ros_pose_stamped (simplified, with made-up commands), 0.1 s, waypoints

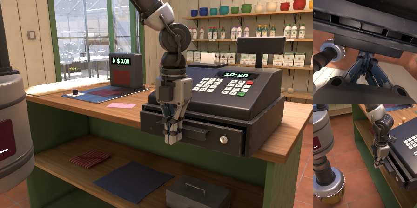R 427 363 956, 0 -1 -100, 100 0 0, 0. Camera 790 -199 1219, -58 78 -25, 80 60 -2
pose: {position: {x: 0.4269, y: 0.3626, z: 0.9561}, orientation: {x: 0.706, y: 0.708, z: -0.003, w: 0.001}}
gripper: {position: 0.0000}

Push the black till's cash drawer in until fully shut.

pose: {position: {x: 0.4275, y: 0.3816, z: 0.9564}, orientation: {x: 0.710, y: 0.704, z: 0.000, w: 0.001}}
gripper: {position: 0.0002}
